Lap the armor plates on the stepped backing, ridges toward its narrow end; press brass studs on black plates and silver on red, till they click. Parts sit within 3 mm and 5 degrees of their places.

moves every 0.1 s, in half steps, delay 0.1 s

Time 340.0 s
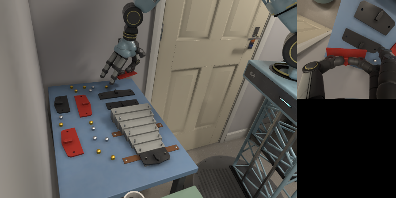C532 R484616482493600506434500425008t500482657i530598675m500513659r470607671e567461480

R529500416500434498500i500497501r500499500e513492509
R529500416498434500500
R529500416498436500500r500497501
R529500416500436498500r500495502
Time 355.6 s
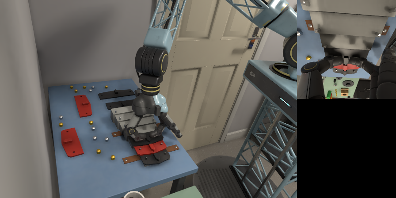C532 R513631389507599485591500542015t500479657i530614666m500517660r470615666e546489482

R502482500t500495501m500505500r500505495
R498466500500502500500t500496500i500508493r500505495
R492452499500506500500i500505496r500505496
R478454499500514500500i500505496r500507494e514480502
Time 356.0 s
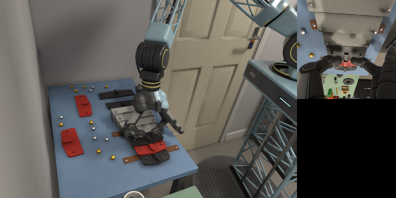C532 R513625389506599485591501541023t500475658i530620661m500522660r470618663e548486482

R459472497502528500500e505486491
R437490493502544500500e493492473
R412498490504558502500t500500501i500502498e485494455
R396498490504566502500
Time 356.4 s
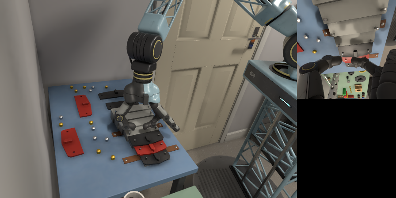C532 R502620388503599485599500516024t500475657i530623659m500522660r470624657e549483480

R388498489504570502500
R384498487504572500500
R384498487504572500500i500503497
R384502487504572502500
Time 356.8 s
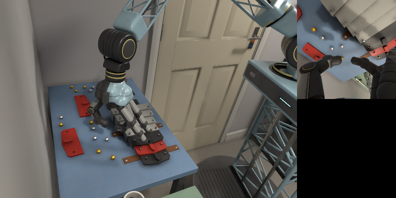C532 R478620386497599488593499464024t500475658i530623659m500522660r470625657e543484468

R388504487504572502500e468530429
R398510488504566500500
R414522492504556500500
R435530493502542502500
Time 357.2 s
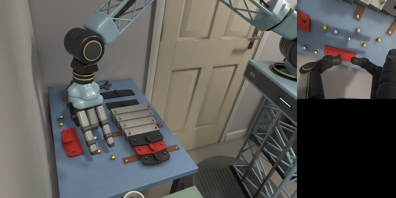C532 R455622384494600494564499423024t500475658i530622659m500522660r470625657e536491453

R459530497502528502500
R478520501500514502500
R494512499500504502500
hold
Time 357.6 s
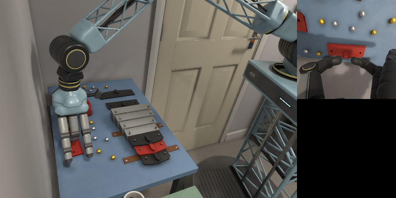C532 R447627383493600496549499413024t500475658i530622659m500522660r470625657e532498446

R500502500
hold
hold
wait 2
R500512500t500503500i500502498m500497500
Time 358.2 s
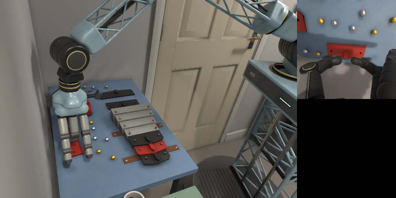C532 R447628383493600496549500413024t500475658i530622659m500522660r470625657e532499445

R500522500t500503499m500496499r500499501
R498528500t500501500m500499500r500500499
R498528500t500501499m500498499r500499500
R500526500t500505498i500500499m500492497r500498502
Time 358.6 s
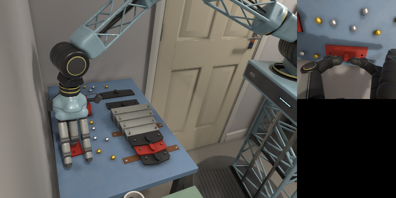C532 R447632383493600496549500413020t500477658i530621660m500520659r470623659e531501445

R500522500t500502500i500503497m500498501r500503497
R500518500500500500500t500504501m500497502
R500514498t500503501m500497502
Rt500504500
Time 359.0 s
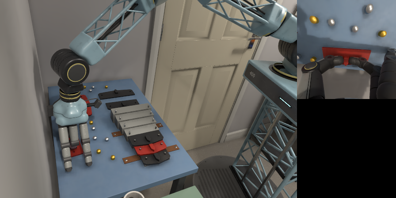C532 R446637383493600496549500413012t500480657i530620661m500516660r470621661e529504444

R502506500t500500499m500498499
Rt500504497i500501499m500492495r500501499
Rt500508495i500497502m500486492r500497502
Rt500509496i500494505m500485492r500494505
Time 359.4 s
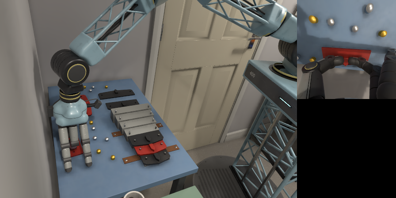C532 R446637383493600496549500413009t500481656i530619662m500514659r470619662e529504444

Rt500509496i500493505r500493505
R500500502i500493505r500495503
R500490500t500509496i500492505m500485492r500496503
R502474500i500492506r500494504
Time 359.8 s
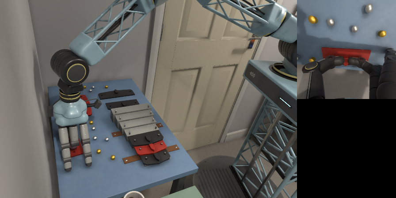C532 R447637383494600495549499413008t500482656i530615665m500513659r470610668e529504444

R506446499500496502500i500492505r500494504
R514426502500490500500i500492505r500498501e521454522
R529430509500478500500i500497502r500499501e524452533
R550450514500464500500i500496502r500499501e527452543
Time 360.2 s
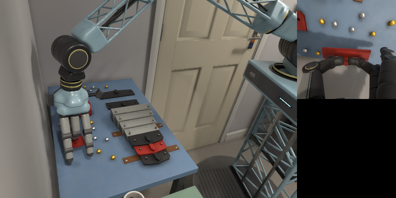C532 R449625383493600495553500415008t500482657i530605672m500513659r470606672e532498446

R572472518500450500500e528458553
R591488524502438498500i500498501r500502499e529464561
R602498529502430498500i500497501e530470567
R608500528500428498500
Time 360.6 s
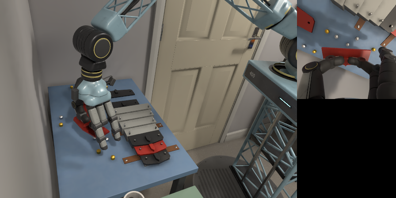C532 R465620388495600494582500443008t500482657i530602673m500513659r470606672e539488457

R610500528500428498500
R610502528500428498500i500496502
R608502528500428498500
R604502528500430498500e527492559
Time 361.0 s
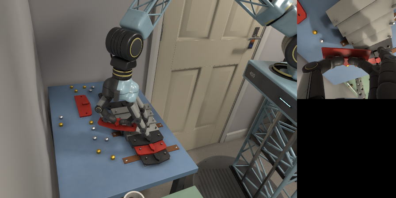C532 R489620393498600492600501494008t500482657i530598675m500513659r470606672e546481470

R589506522500438498500e520502550
R571514518500450496500e510508537
R548518511502466496500e502512522
R529516507500480498500
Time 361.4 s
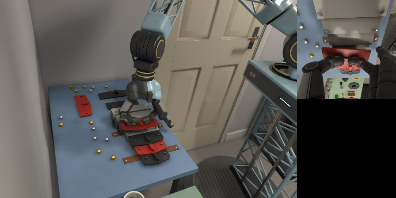C532 R507621398502600492593501536008t500482657i530596676m500513659r470606672e551480481

R514510502500490498500
R504504502
R500502500
hold
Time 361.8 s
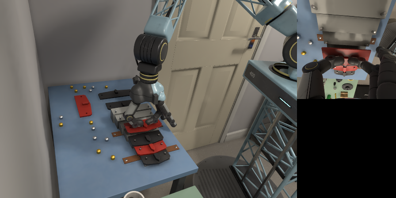C532 R510623398504600492591500542008t500482657i530596676m500513659r470606672e551481482

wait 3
R500502500
R500506500
R500510500
R500510500
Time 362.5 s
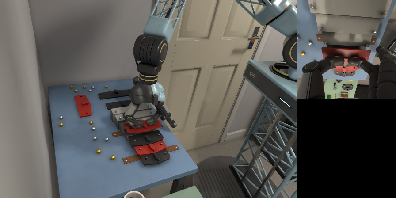C532 R510624398504600493591500542008t500482657i530596676m500513659r470606672e551482482

R500508500
R500508500
R500508500
R500508500
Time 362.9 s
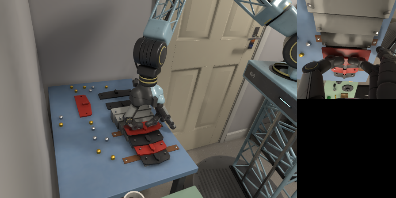C532 R510626398504600493591500542008t500482657i530596676m500513659r470606672e550483482

R500508502500502500500
R500508502
R500508500
R500508500
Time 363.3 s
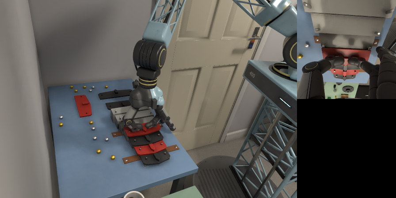C532 R509628398504600492591500541008t500482657i530596676m500513659r470606672e549484481

R500506500t500505498m500491496r500501499
Rt500501500m500499500r500501500
Rt500499500m500501500
Rr500501499
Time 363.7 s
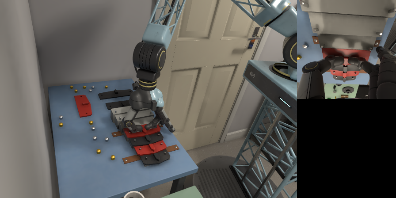C532 R509630398504600492591500541009t500482657i530596676m500514660r470605672e548485481

Rt500499499m500500499
Rt500499499m500500499r500499501
Rt500498499m500501499r500498502
Rr500499501
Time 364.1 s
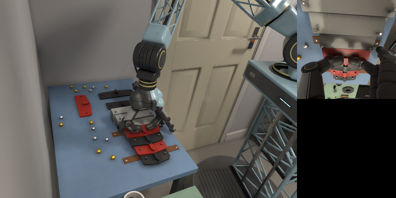C532 R509629398504600492591500541012t500480657i530596676m500516659r470606671e548485481

Rt500499500r500501500
Rt500500501i500505497m500501500r500505497
Ri500516491m500502501r500508494
Ri500518489r500514489
Ri500518488
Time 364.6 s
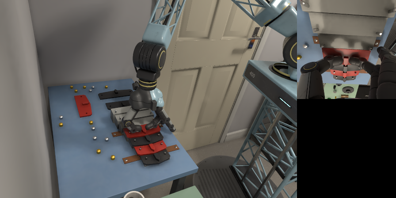C532 R509629398504600492591500541015t500479657i530601673m500517659r470608670e548485481

R500494500t500497501i500514489m500504501r500511491
R502484500t500496501i500511492m500505501r500507494
R500466502m500504500
R497446508t500498500i500503497
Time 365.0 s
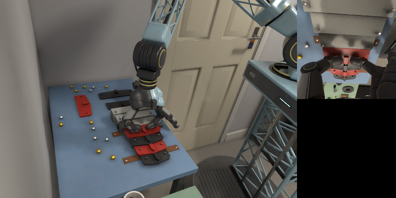C532 R509628398504600492591500541020t500477658i530621660m500520660r470622659e549484481

R491442523500502500500i500501499
R481458542502504500500r500501499e528482533
R466478568504506502500e525496539
R454492592504508502500
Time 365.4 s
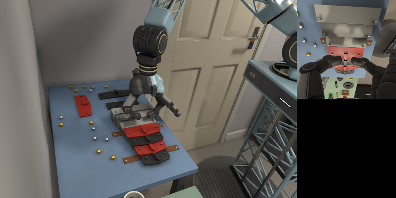C532 R507617403503600493592500540023t500476658i530625657m500522660r470624657e555478486

R446498611504508502500
R441500621504510502500
R443506619506510503500
R450514604506510503500e510518535
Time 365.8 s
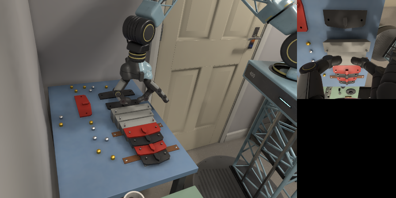C532 R496616426502600496594500534024t500475658i530625657m500522660r470625657e561479496

R459526583506508503500
R470538558
R484540534502502502500
R492536515502502502500
